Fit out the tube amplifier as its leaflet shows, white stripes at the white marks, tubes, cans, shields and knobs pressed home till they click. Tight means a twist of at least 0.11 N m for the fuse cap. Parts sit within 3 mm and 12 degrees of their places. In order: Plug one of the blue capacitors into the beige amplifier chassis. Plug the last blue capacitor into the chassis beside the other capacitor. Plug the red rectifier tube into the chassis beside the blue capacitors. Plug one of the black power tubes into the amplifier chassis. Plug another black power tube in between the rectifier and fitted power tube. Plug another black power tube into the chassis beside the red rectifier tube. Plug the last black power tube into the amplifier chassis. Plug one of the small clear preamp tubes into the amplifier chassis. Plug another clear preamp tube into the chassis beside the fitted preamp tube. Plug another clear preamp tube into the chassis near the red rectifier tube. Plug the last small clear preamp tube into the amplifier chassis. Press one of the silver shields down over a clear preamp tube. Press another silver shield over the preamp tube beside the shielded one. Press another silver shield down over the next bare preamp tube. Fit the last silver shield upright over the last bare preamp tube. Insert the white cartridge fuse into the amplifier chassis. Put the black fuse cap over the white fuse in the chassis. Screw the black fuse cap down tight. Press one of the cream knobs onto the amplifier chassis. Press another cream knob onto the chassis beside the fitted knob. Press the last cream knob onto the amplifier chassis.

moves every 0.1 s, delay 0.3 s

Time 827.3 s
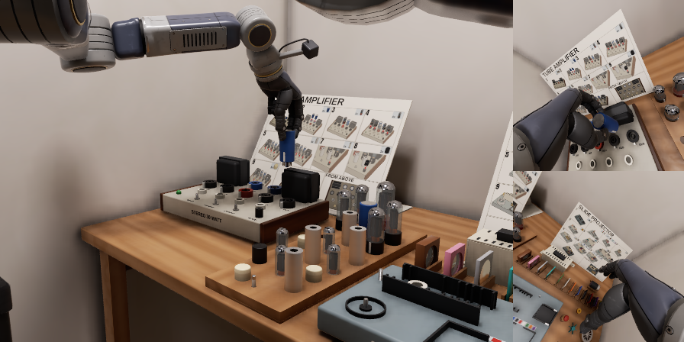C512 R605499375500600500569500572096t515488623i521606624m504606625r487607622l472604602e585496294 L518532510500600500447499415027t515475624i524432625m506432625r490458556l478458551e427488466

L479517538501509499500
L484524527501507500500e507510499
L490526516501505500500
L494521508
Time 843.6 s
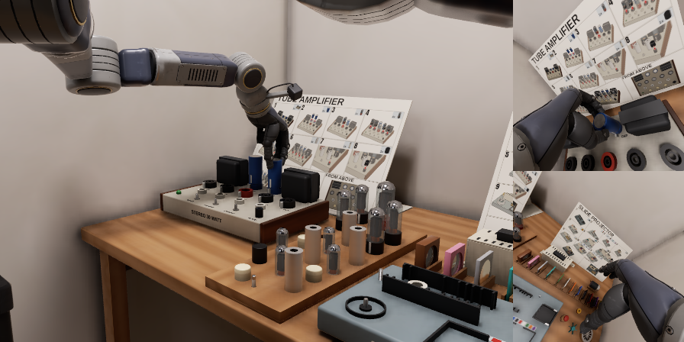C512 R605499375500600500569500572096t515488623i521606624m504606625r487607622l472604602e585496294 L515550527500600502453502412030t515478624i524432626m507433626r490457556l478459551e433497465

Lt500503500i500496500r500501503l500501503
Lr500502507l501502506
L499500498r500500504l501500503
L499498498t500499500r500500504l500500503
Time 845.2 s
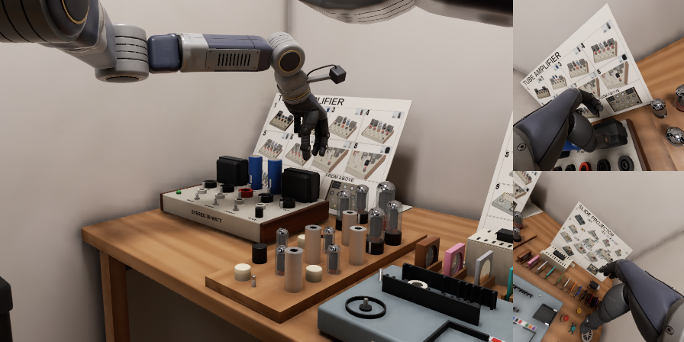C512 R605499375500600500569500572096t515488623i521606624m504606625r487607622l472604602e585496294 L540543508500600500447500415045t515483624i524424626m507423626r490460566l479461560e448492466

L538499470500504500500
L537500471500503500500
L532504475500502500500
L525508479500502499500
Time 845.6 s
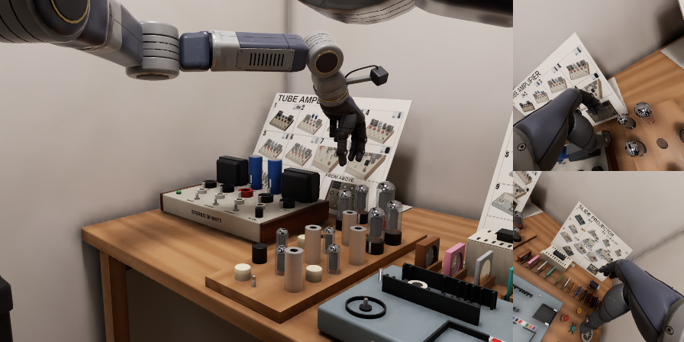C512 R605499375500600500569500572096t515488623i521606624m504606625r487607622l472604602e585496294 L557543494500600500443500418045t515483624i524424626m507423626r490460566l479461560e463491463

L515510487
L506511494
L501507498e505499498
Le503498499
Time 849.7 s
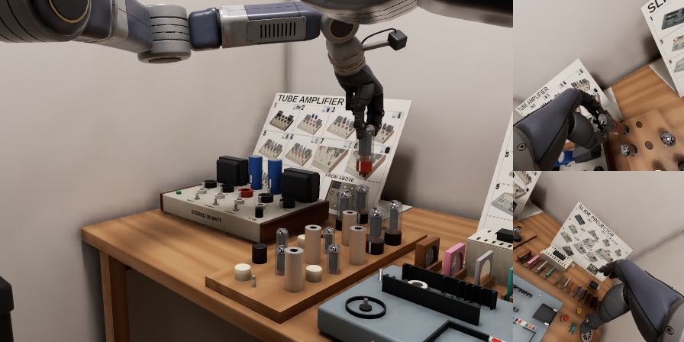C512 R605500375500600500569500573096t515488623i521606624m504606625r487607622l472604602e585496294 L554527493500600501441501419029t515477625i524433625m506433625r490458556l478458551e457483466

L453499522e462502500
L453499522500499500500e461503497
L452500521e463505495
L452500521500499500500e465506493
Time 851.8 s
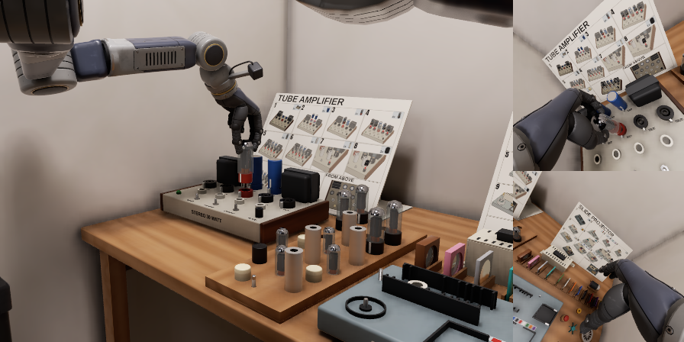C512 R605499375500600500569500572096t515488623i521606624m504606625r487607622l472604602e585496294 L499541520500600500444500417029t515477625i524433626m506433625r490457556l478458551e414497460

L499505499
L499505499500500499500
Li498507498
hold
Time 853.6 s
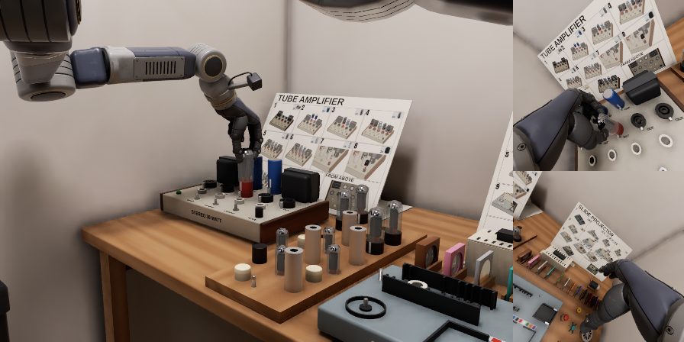C512 R605499374500600500569500572096t515488623i521606624m504606625r487607622l472604602e585496294 L499547520502600500444501417027t515476624i524434625m506433625r490457556l478458551e415499459

L499502499
L499498499
L499495498
L499495498
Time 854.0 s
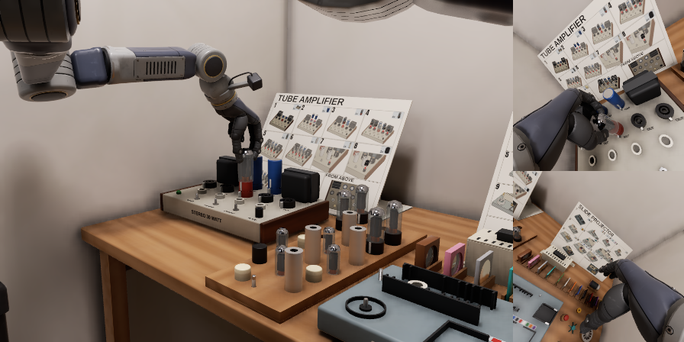C512 R605499375500600500569500573096t515488623i521606624m504606625r487607622l472604602e585496294 L499546520501600500444500417027t515476624i524434625m506434625r490457556l478458551e415499460

hold
hold
hold
Lt503471490i498515495m499514494
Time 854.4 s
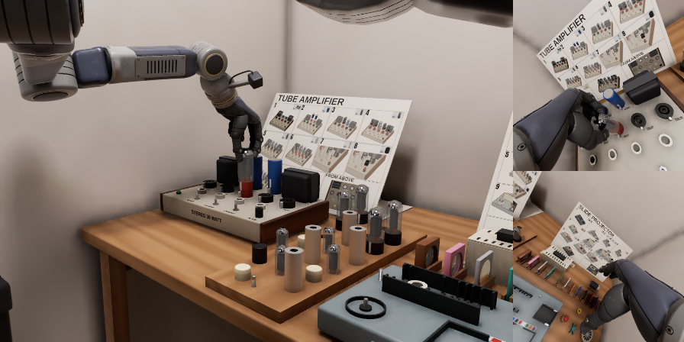C512 R605499376500600500569500572096t515488623i521606624m504606625r487607622l472604602e585496294 L499546520501600499444499417028t515476624i524434625m506434625r490457556l478458551e415499459

Lt501490498i499505499m500505499
Lt500501500i500499500m500499500
Lt500502500i500498500m500498500
Lt500503500i500497500m500497500
Lt500503500i500496500m500496500
Lt500505500i500493500m500493500r500500503l500502504
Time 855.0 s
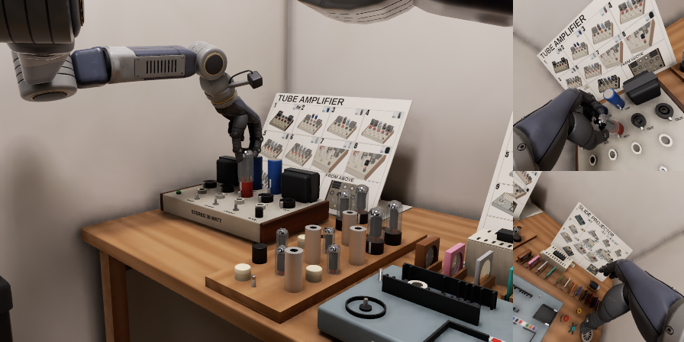C512 R605499375500600500569500572096t515488623i521606624m504606625r487607622l472604602e585496294 L499546520501600499444500417031t515478625i524432626m506432626r490457556l478458551e414499459

Lt500503500i500495500m500495500r500501504l500501503
Lt500501500r500502507l501502506
Lr500501504l501501504
L499498499r500499503l500500503e501495502
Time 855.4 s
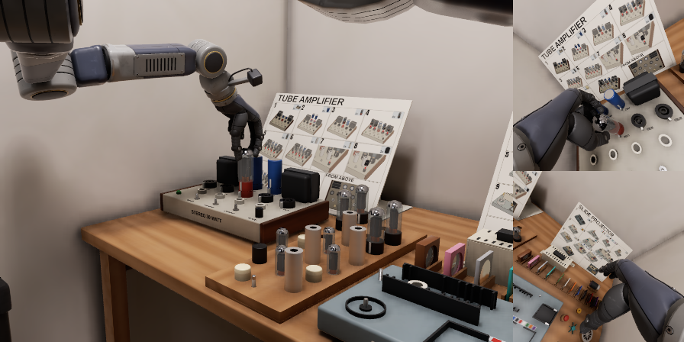C512 R605499375500600500569500572096t515488623i521606624m504606625r487607622l472604602e585496294 L499545520501600499444500417041t515482624i524426626m506426626r490458558l478459553e415499460

L499492499501500501500r500500502l500500502
L500485499t500498500i500501500m500502499r500501503l500500502
L503480495t501493499i499504499m500504498
L507479491t500498500i500502500m500502500
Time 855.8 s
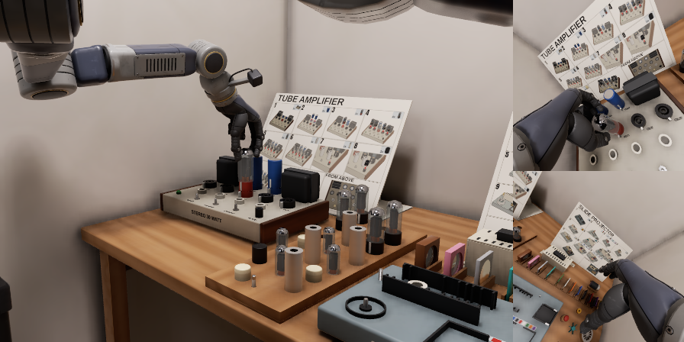C512 R605499375500600500569500572096t515488623i521606624m504606625r487607622l472604602e585496294 L499545520501600499444500417043t515482624i524425626m506425626r490458563l478460557e414497460

L516484482500499500500t500493499i499504499m500503499
L524491472500497500500t500502501i500499501m500499501e512494506
L530496465501497500500t500502500i500499500e517495507
L532499463500497500500e522498507
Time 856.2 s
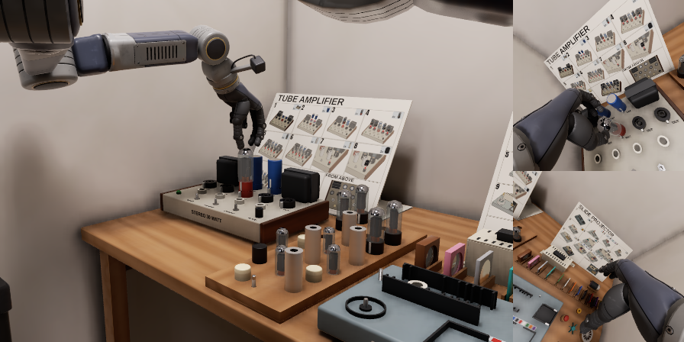C512 R605499375500600500569500572096t515488623i521606624m504606625r487607622l472604602e585496294 L501536517500600500444500417036t515478624i524427625m506427625r490460566l478461559e416494461

L533500462500496500500e526500507
L533500461500496500500e531500507
L534499461500496500500e535497507
L534499462500496500500
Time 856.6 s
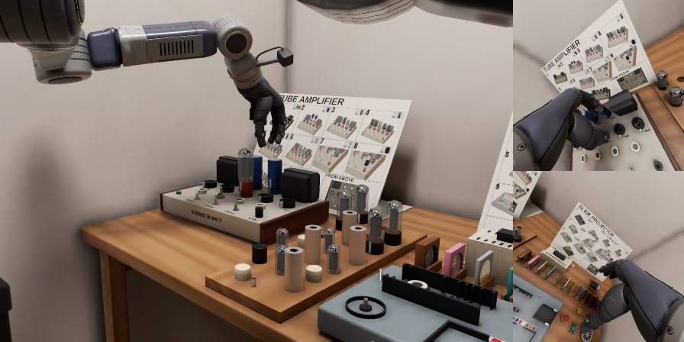C512 R605499375500600500569500572096t515488623i521606624m504606625r487607622l472604602e585496294 L515535502500600500448500414038t515480624i524427625m506427625r490460566l478461559e425492464

L533499462500496500500
L533499461499496500500e542499500
L533500461499496500500e543497498
L532500462500496500500e544497495
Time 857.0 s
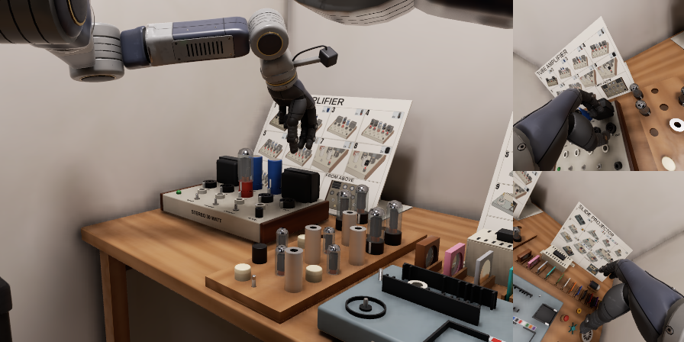C512 R605499375500600500569500572096t515488623i521606624m504606625r487607622l472604602e585496294 L530535485500600501454501411038t515480624i524427625m506427625r490460566l478461559e441492466

L532502463500497500500e546499491
L532505463500497500500e544501488
L528512467500497500500
L522519474
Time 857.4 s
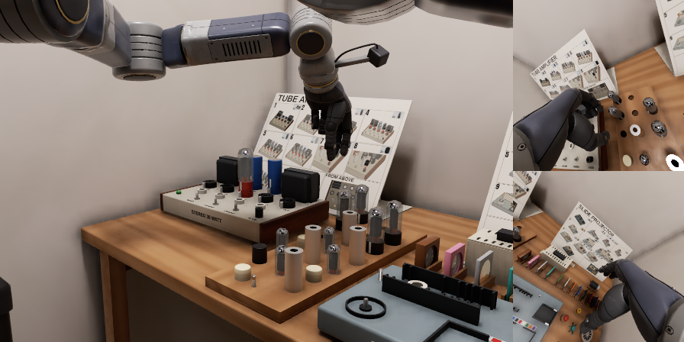C512 R605499375500600500569500572096t515488623i521606624m504606625r487607622l472604602e585496294 L545535467500600500459500409038t515480624i524427625m506427625r490460566l478461559e460491464

L512527484500499500500
L504530494
L500525499e500510497
L499517499
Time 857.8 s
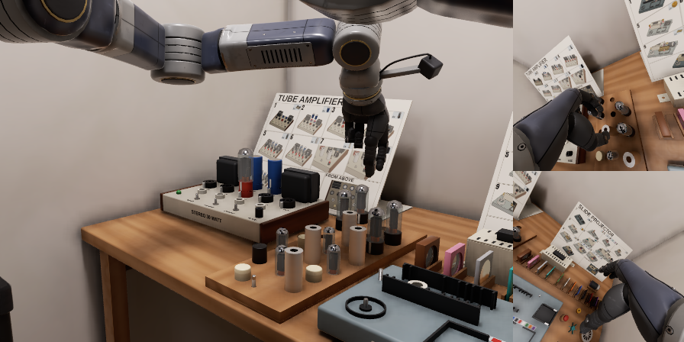C512 R605499375500600500569500572096t515488623i521606624m504606625r487607622l472604602e585496294 L557542454500600500463500407038t515480624i524427625m506427625r490460566l478461559e474495458

L498508500
hold
hold
hold
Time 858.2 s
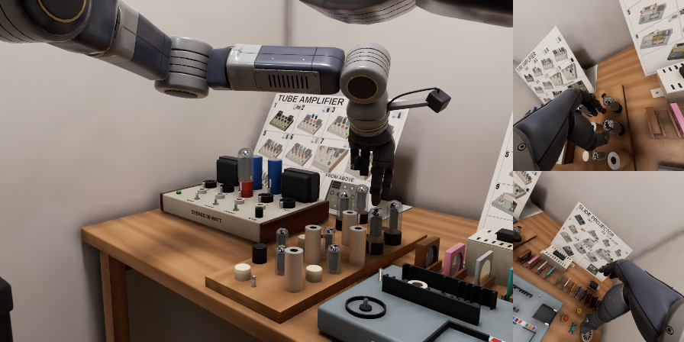C512 R605499375500600500569500573096t515488623i521606624m504606625r487607622l472604602e585496294 L558552454500600500463500407038t515480624i524427625m506427625r490460566l478461559e474498457

L499509499
L499518499
L498518500
L498514500
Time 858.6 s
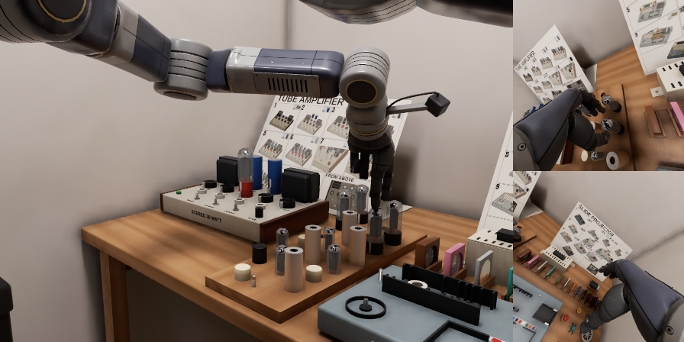C512 R605499375500600500569500572096t515488623i521606624m504606625r487607622l472604602e585496294 L558554453500600500463500407038t515480624i524427625m506427625r490460566l478461559e474499457

L498507500
hold
hold
L499500500t500495500i500504500m500505500
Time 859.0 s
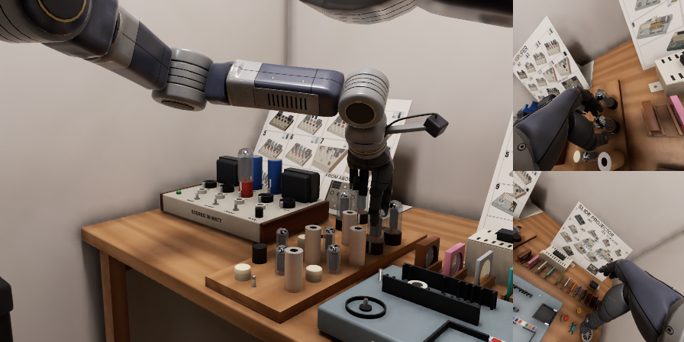C512 R605499375500600500569500572096t515488623i521606624m504606625r487607622l472604602e585496294 L557560453500600500463500407038t515480624i524427625m506427625r490460566l478461559e473503456

hold
Li500504500m500505500
Lt500496500i500504500m500505500
Lt500497500i500504500m500505500
Lt500497500i500504500m500505500
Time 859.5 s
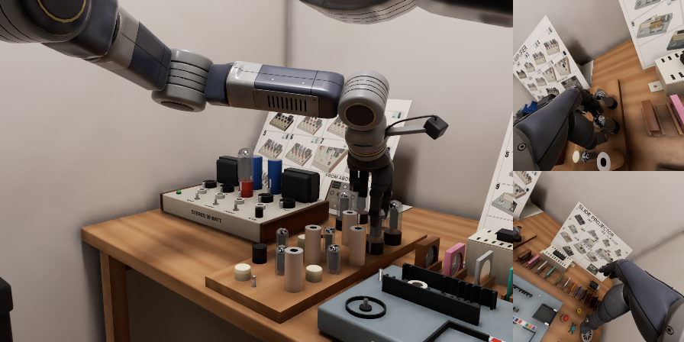C512 R605499375500600500569500572096t515488623i521606624m504606625r487607622l472604602e585496294 L557561453500600500463500407030t515476624i524431625m506431625r490460566l478461559e473503456

Lt500501500i500504500m500501499
Li500505500m500500499
Li500505500
Lt500495499i500500499m500503499
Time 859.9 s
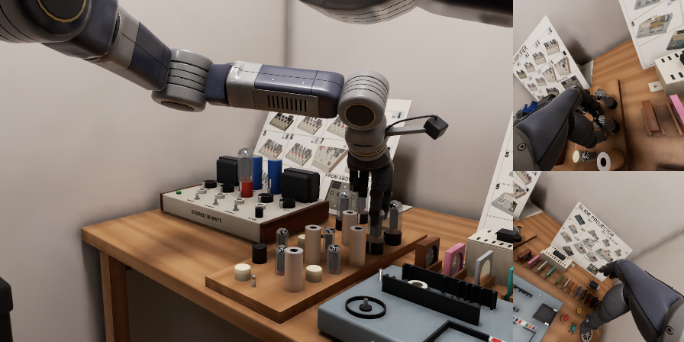C512 R605499375500600500569500572096t515488623i521606624m504606625r487607622l472604602e585496294 L557560453500600500463500407025t515475624i524435625m506435626r490460566l478461559e473503456

Lt501489498i499501499m500505499r500500498l501500498
Lt501490498m500504499r500500497
Li499503499m500504499l501500497
L498498500t500492498i500504499r500500497
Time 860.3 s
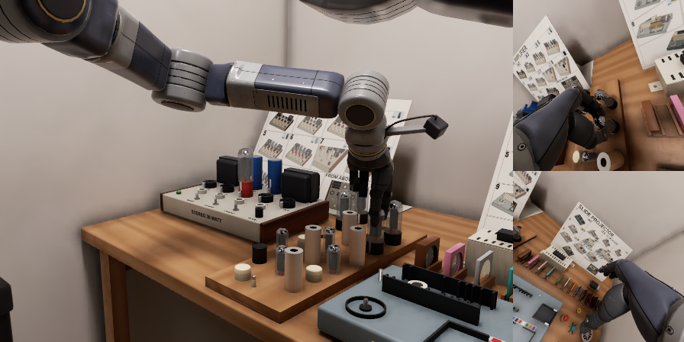C512 R605499375500600500569500572096t515488623i521606624m504606625r487607622l472604602e585496294 L557560453500600500463500407024t515474624i524436625m506436625r490460565l479461559e473503456

L498494500m500505498r500500497l501500498
L499489500l500500498e502492502
L499482500i499504499r500500497l500500498
L498474500
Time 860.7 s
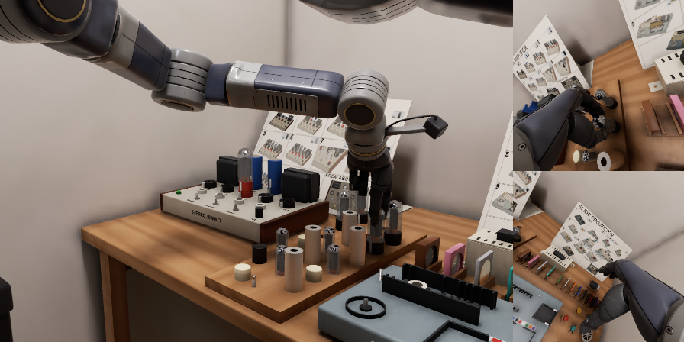C512 R605499375500600500569500572096t515488623i521606624m504606625r487607622l472604602e585496294 L557560453500600500463500407023t515473624i524436625m506436625r490460562l479461556e473503456

L496466503r500499497l500499498
L492457506e496479508
L487454512e491477510
L482455517r500499498l500499498e485479511
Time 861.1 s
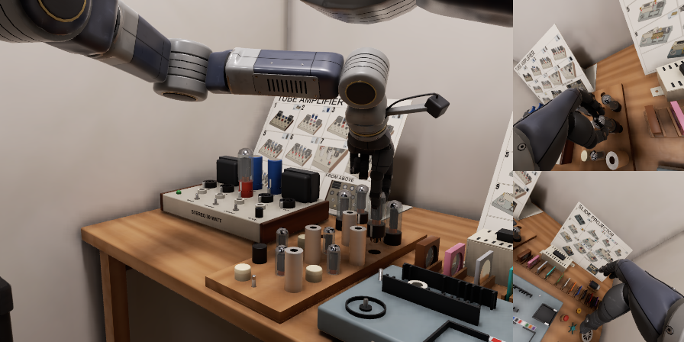C512 R605499375500600500569500572096t515488623i521606624m504606625r487607622l472604602e585496294 L557549454500600500463500407023t515474624i524436625m506436625r490460559l479460553e473497458

L477460522500499500500e480481511
L473465528e474484511
L470472532r499498499e469490510
L467478533e464492509
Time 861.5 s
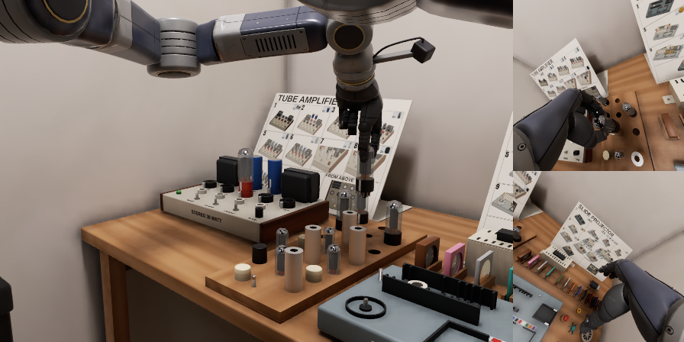C512 R605499375500600500569500573096t515488623i521606624m504606625r487607622l472604602e585496294 L550529461500600500464500407023t515474624i524436625m506436625r490459556l478459551e466488463

L465484535500499500500e462494507
L464488536e464499504
L464492536500499500500e464500502
L464495537500499500500e464501500
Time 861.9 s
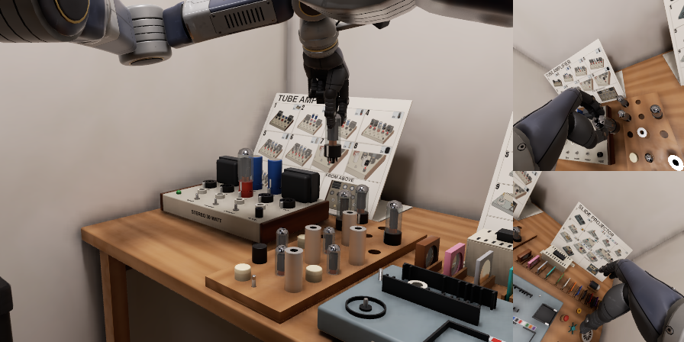C512 R605499375500600500569500572096t515488623i521606624m504606625r487607622l472604602e585496294 L536519476500600500464500407023t515474624i524436625m506436625r490457556l478459551e450484467

L463497537e467501498
L463499537500499500500e467504496
L464499537t500490498m500506498e471504495
L464499537500499500500t500489498i499505499e476502495
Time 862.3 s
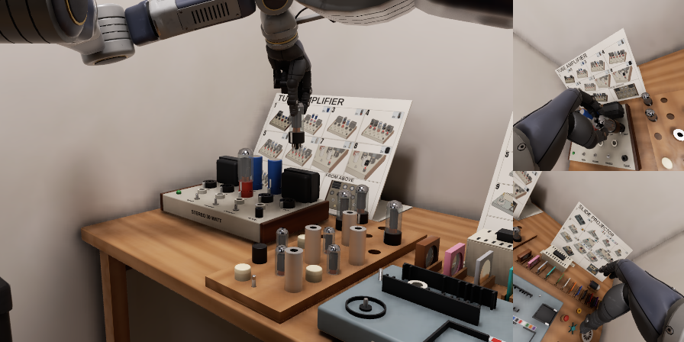C512 R605499375500600500569500572096t515488623i521606624m504606625r487607622l472604602e585496294 L520517493500600500465500406023t515474624i524436625m506436625r490457556l478459551e434484467

L464500537t500488498m500507498e476502494
L464500536501499500500t500488497
L464502536
L464506536
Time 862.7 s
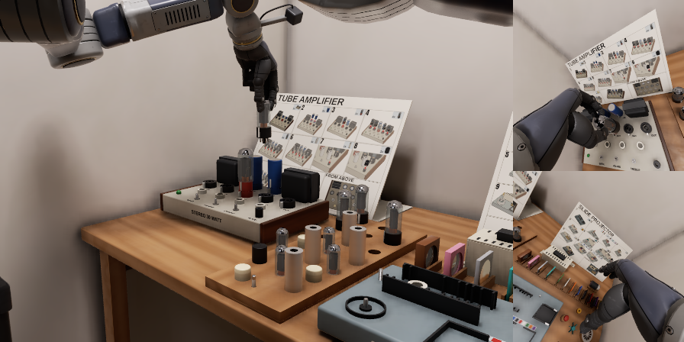C512 R605499375500600500569500572096t515488623i521606624m504606625r487607622l472604602e585496294 L505517510500600500466500406022t515473624i523436625m506436625r490457556l478459551e422485465

L465511535500499500500e488504495
L466516534
L469523531
L474532526
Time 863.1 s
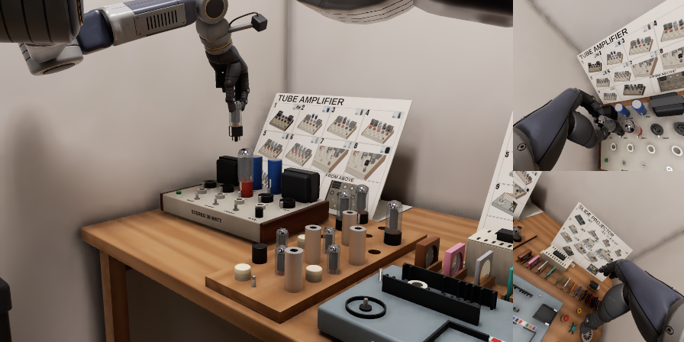C512 R605499375500600500569500572096t515488623i521606624m504606625r487607622l472604602e585496294 L489520527500600500467500405022t515473624i523436625m506436625r490457556l478459551e415488462

L480536519501499500500
L487536511e500516496
L494531505e501512497
L497522501
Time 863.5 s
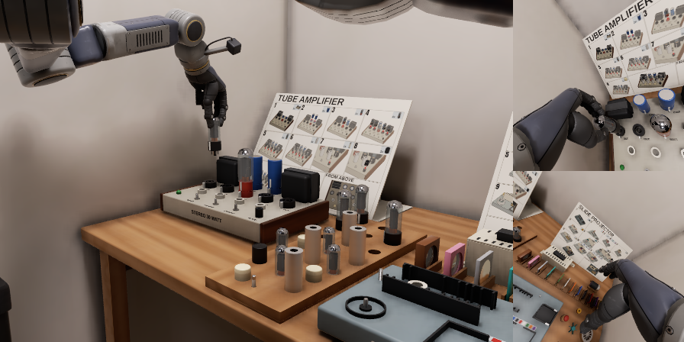C512 R605499375500600500569500572096t515488623i521606624m504606625r487607622l472604602e585496294 L478534539500600500468500405022t515473624i523436625m506436625r490457556l478459551e413495460

L499512499t500490498i500504499
L500505499t500493498i500503499m500506498
L500500499
Lt500492498
